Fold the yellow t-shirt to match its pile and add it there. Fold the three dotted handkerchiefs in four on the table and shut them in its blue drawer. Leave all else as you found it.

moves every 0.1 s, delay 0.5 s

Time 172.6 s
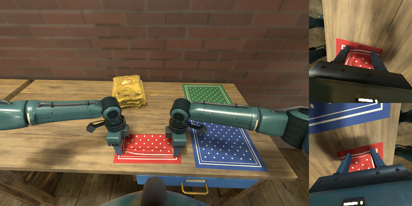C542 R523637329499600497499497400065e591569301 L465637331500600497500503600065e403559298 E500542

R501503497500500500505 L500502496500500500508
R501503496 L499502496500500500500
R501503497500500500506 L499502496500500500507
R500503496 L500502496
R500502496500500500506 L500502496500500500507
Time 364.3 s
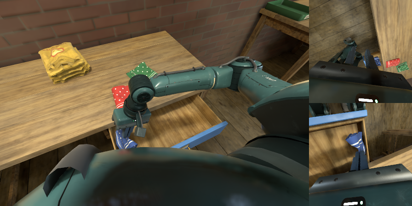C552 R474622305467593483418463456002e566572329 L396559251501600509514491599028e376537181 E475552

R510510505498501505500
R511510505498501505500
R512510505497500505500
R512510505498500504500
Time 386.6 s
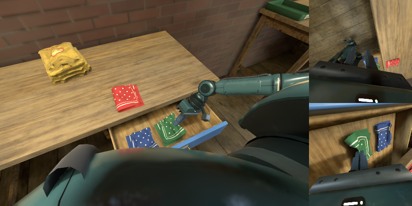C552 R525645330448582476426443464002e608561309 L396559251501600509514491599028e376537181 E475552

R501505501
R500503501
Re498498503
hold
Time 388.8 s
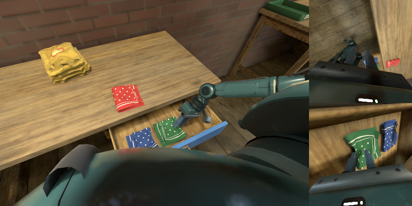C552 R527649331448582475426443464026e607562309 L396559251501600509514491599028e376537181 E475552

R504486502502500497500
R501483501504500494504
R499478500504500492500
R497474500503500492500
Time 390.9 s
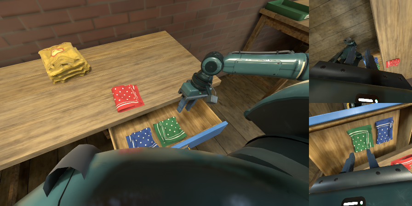C552 R528618334472595488414470460039e610551309 L396559251501600509514491599028e376537181 E475552

R462486502502500494504
R464489503502500494500
R467493503503500495500
R470497504503500496500
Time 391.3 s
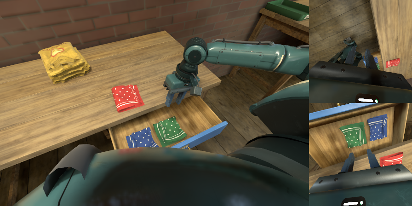C552 R512607334482598492411480458039e598554321 L396559251501600509514491599028e376537182 E475552

R473500504502500496500
R474500505502500496500
R474500505502500496500
R474501505502500497500
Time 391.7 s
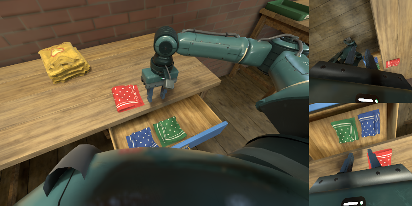C552 R497603335490599496410490458043e579556331 L396559251501600509514491599028e376537182 E475552

R474501506502499497500
R474502507502500496500e468495503
R475502507502500496500
R476502507502500497500
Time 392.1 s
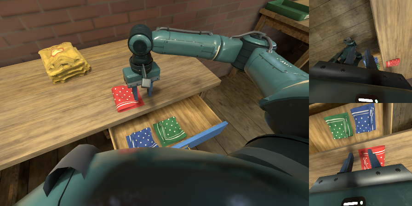C552 R486603337496600498409496458043e563557335 L396559251501600509514491599028e376537182 E475552

R476503508502500497500
R476504509502500497500
R477505509502500496500
R478506509502500496500
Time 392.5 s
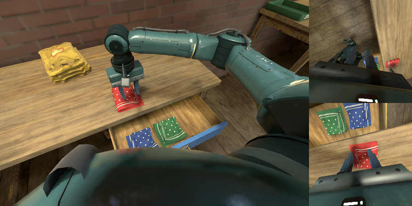C552 R475604340502600501409502458043e549555336 L396559251501600509514491599028e376537181 E475552

R479505508502500497500
R487503505
hold
hold
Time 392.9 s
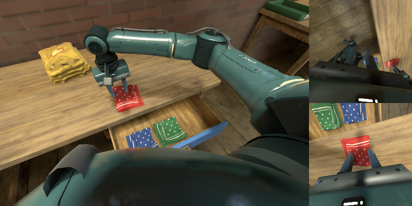C552 R463606344509600504410510458043e535554334 L396559251501600509514491599028e376537181 E475552

hold
R500509501
R500517501500501500503
R500519500
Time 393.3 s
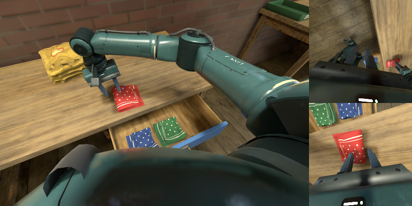C552 R458607346511599505410512458043e527554332 L396559251501600509514491599028e376537181 E475552

R500517500500501500500
R500514500500502500500
R501512500
R500510500
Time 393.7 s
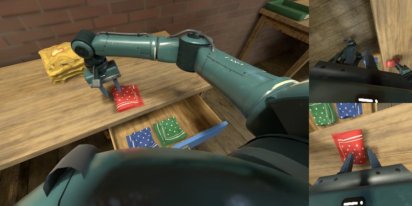C552 R458611346511599505410512459046e527556332 L396559251501600509514491599028e376537181 E475552

R500509500
R500508500
R500507500
R500506500
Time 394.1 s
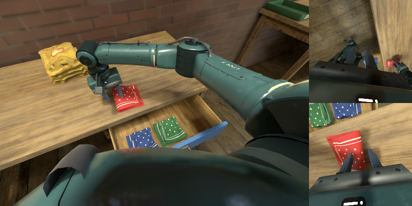C552 R459618346511599505409512461046e527559331 L396559251501600509514491599028e376537181 E475552

R500505500
R500504500
hold
hold
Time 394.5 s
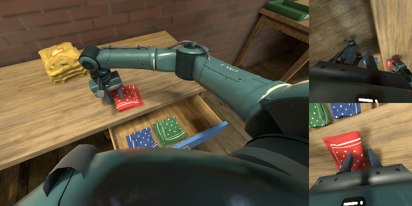C552 R458621346511599505409512461046e526561330 L396559251501600509514491599028e376537181 E475552

R501502500500500500496
R502502501500500500491
R504501502
R504501502500501499494e502496502
R504501502
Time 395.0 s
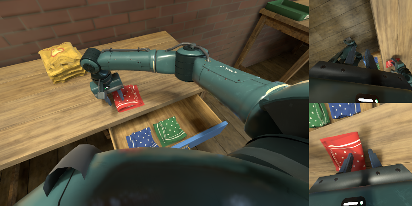C552 R458622346511599505409512461046e526562330 L396559251501600509514491599028e376537182 E475552

R504501502500500499495
R504501502
R503501501500500500494
R503501501
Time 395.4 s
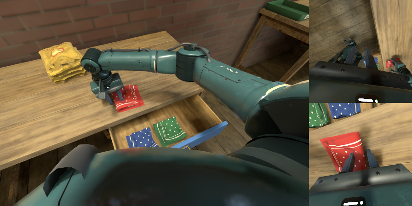C552 R459622347510599505409511461031e527561331 L396559251501600509514491599028e376537182 E475552

R503500501500500500495
R503500501
R502500501500500500495
R502500501
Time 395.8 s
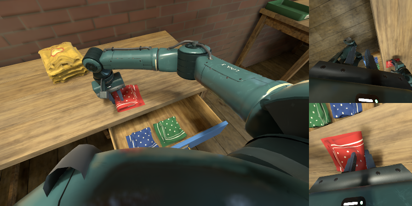C552 R460622347511599505409512461022e528561331 L396558251501600509514491599028e376537182 E475552

R502500501500500500497
R503500501
R503500501500500500495
R502500501
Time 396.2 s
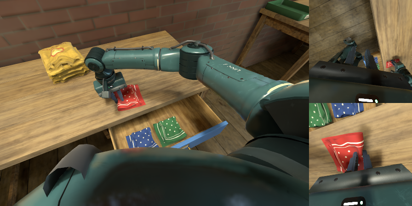C552 R462623348511599505409512461011e529561332 L396558251501600509514491599028e376537182 E475552

R502500501
hold
hold
hold
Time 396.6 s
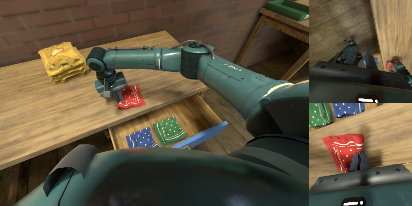C552 R463623348511599505409512461002e531561332 L396558251501600509514491599028e376537182 E475552

R500495500
R501491500
R502489501
R502488501
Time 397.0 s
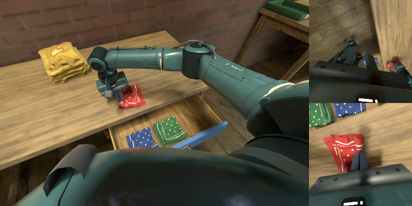C552 R463623349511599505409512461002e531561332 L396558251501600509514491599028e376537182 E475552

R503487501
R503487501
R504486501
R505485501
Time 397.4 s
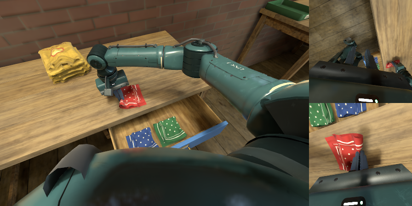C552 R464619349511599505409512461002e532560333 L396558251501600509514491599028e376537182 E475552

R505484501
R504483501
R506483501500500499500
R507482501501499498500
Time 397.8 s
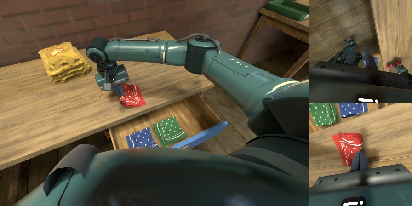C552 R466613349511599505409512461002e534557334 L396558251501600509514491599028e376537182 E475552

R508480500501499498500
R510479500500499498500
R511478500500499498500e509486503
R512476500501499498500e509478504
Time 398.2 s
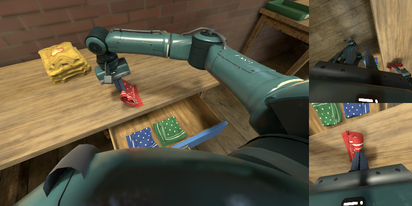C552 R468605349511599505409513461002e536554335 L396558251501600509514491599028e376537182 E475552

R513476499e510472504
R513477499500499499500e512472503
R508485500500499499500e507483501
Re500495500
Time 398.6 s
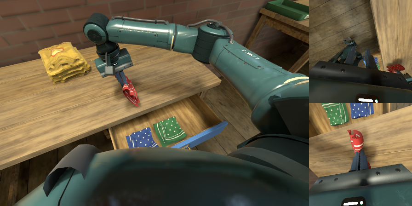C552 R473595349514599507410515459002e539549336 L396558251501600509514491599028e376537182 E475552

hold
hold
hold
hold
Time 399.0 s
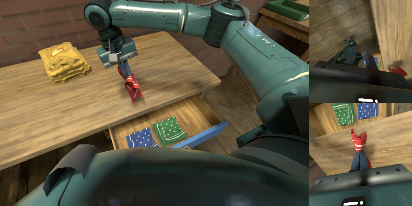C552 R477588349515599508411517458002e543539337 L396559251501600509514491599028e376537181 E475552

hold
hold
hold
hold
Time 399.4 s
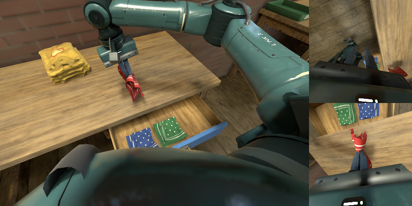C552 R477588349516598508411517458002e543539337 L396559251501600509514491599028e376537181 E475552

hold
hold
R502500499
R513498497
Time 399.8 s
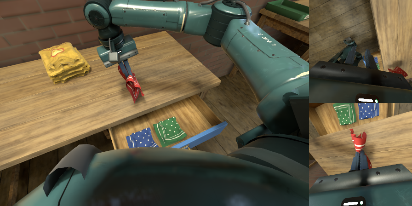C552 R477588349516598508411517458002e543539337 L396559251501600509514491599028e376537181 E475552

R524496496501500499500
R529496495e529487500
R530497495500500499500e528484499
R529497495
R529498495500500498500
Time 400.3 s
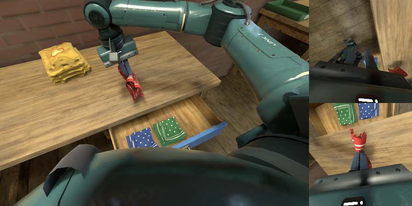C552 R478588349516598508411517458002e546539338 L396559251501600509514491599028e376537181 E475552

R529499496
R528499496
R528499496500500499500
R528499497500500498500
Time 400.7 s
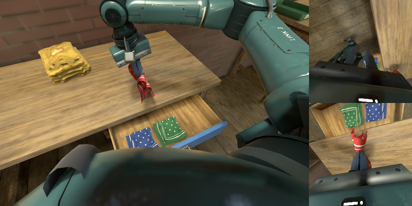C552 R492586346517598509411519458002e558534337 L396558251501600509514491599028e376537182 E475552

R528500497
R528500497501500499500
R528500497501500498500
R529501498
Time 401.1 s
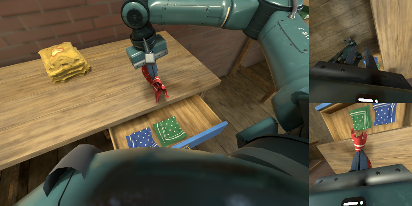C552 R505586345518598509411521458002e570535335 L396559251501600509514491599028e376537182 E475552

R531503498500500498500
R532504498501500497500
R531505498501500497500
R530506498501500498500
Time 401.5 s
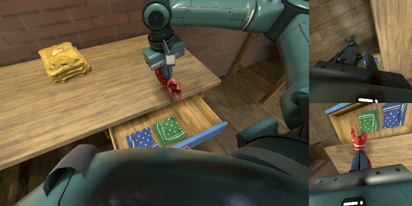C552 R518586343520597511412523459002e581535332 L396559251501600509514491599028e376537182 E475552

R528507499501500498500e523500484
R525507499501500498500
R520508500501500497500
R516509500
